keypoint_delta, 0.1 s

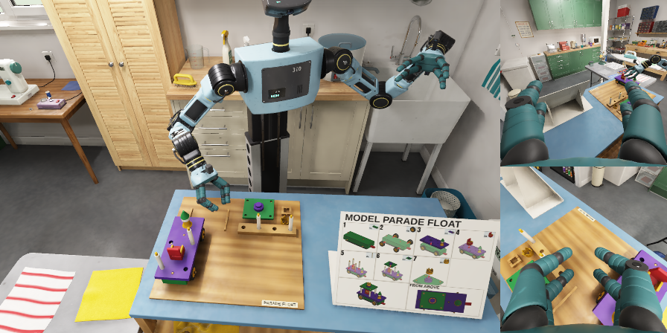R -133 737 658, 46 69 -55, -76 -1 -65, 30, tips 19 -23 131, 19 23 131, -19 23 131, -19 -23 131. L 522 445 905, -58 17 -80, -80 7 59, 112, tips 19 66 131, 19 -66 131, -19 -66 131, -19 66 131. Base. Camera 945, -3 66 75, 100 4 0

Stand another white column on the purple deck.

R548538516522494524527495506t500500500i500500500m500500500r500500500 L500500500500500500500500500 B500500500
